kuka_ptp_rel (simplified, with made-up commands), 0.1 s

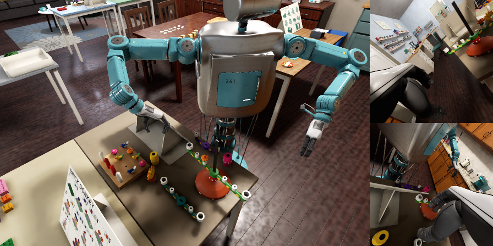R joints 54 98 -61 112 128 -67 -87, 312 -396 1013, 5 -1 -100, 2 100 -1, 54, tips 15 12 124, 21 81 125, 4 80 125. L joints 17 78 -42 129 36 -26 31, 400 251 926, 21 -15 -97, -79 56 -26, 59, tips 15 -10 124, 21 -83 125, 4 -84 125. Torso joints 352. Base. Camera 961 -279 1628, -74 1 -67, 5 100 -3

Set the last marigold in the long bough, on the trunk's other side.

R: PTP_REL {A1 0.37, A2 0.67, A3 -3.14, A4 -3.98, A5 1.25, A6 -1.95, A7 -6.55}
L: GRIP(58.7)
